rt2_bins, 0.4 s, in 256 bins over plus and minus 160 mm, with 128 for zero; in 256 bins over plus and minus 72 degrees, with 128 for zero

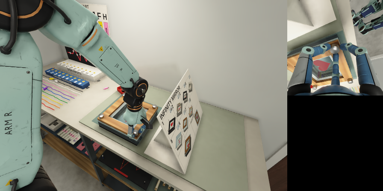R 252 -249 935, -1 0 -100, -10 99 0, 26, tips 0 -22 146, 19 12 146, -15 11 146. Base. Camera -141 -247 1445, 79 -7 -61, -7 -100 3

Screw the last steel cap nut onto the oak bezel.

0 128 128 128 128 128 161 209 128 128 128 128 128 128 127 128 129 128 128 128
